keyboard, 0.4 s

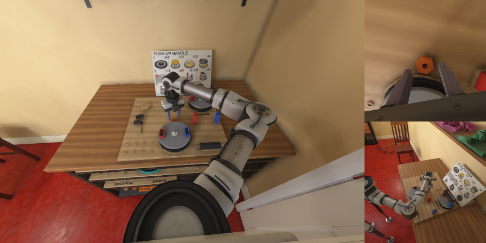R -48 508 488, 0 100 0, 90 0 43, 46. Base. Head -4 49. Camera 570, 0 75 66, 100 0 0

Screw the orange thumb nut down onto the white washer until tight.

> f31 s1
